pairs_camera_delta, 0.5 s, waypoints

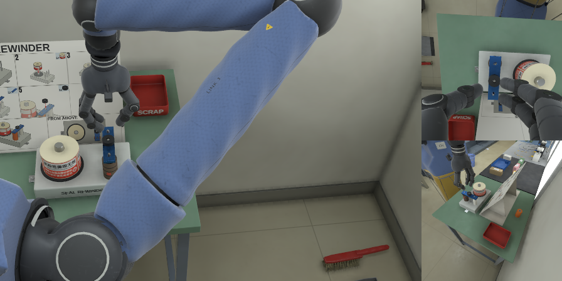R -251 -50 1421, -7 70 71, -99 6 -15, 28, tips 0 -27 175, 15 23 176, -15 23 176. Camera 1203, 7 -70 -71

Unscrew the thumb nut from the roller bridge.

position x=-11 y=+26 z=+32 rotation rx=-2.2 ry=+21.2 rz=+21.8 grip=+10 thumb thumb_x=+0 thumb_y=-4 thumb_z=+2 index index_x=+0 index_y=+6 index_z=+2 middle middle_x=+0 middle_y=+6 middle_z=+2
